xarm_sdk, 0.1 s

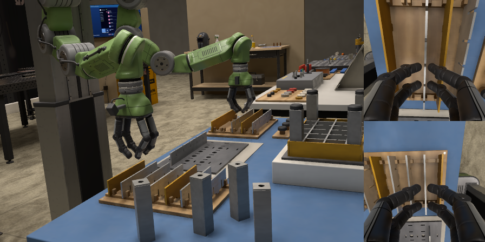R 433 -368 109, 0 0 -100, -100 0 0, 10, tips 18 -13 146, 18 13 147, -18 13 146, -18 -13 146. L 466 325 82, -1 -1 -100, 100 0 -1, 10, tips 18 13 146, 18 -13 146, -18 -12 146, -18 13 146. Base. Camera 988 -1152 385, -46 86 -21, 89 46 -7
right.set_servo_cartesian([433.1, -367.8, 109.4, 179.9, 0.1, -90.0])
right.set_gripper_position(68)
right.move_thumb(18.4, -13.1, 146.4)
right.move_index(18.4, 12.9, 146.7)
right.move_middle(-18.4, 13.1, 146.3)
right.move_ring(-18.4, -12.7, 146.4)
left.set_servo_cartesian([466.5, 325.1, 81.6, -179.3, 0.4, 90.2])
left.set_gripper_position(64)
left.move_thumb(18.5, 12.9, 146.4)
left.move_index(18.4, -12.6, 146.4)
left.move_middle(-18.4, -12.4, 146.2)
left.move_ring(-18.4, 13.0, 146.4)
base.move(0.0, 0.0, 0.0)

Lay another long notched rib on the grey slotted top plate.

right.set_servo_cartesian([433.0, -367.9, 109.5, 179.9, 0.1, -90.0])
right.move_thumb(18.4, -13.2, 146.4)
right.move_index(18.4, 12.2, 146.4)
right.move_middle(-18.4, 13.3, 146.3)
right.move_ring(-18.4, -12.8, 146.2)
left.set_servo_cartesian([467.7, 337.9, 66.0, -179.8, 0.0, 90.2])
left.set_gripper_position(61)
left.move_thumb(18.5, 12.4, 146.6)
left.move_index(18.4, -12.8, 147.0)
left.move_middle(-18.4, -12.0, 146.3)
left.move_ring(-18.4, 12.7, 146.5)
base.move(0.1, 0.1, 0.0)
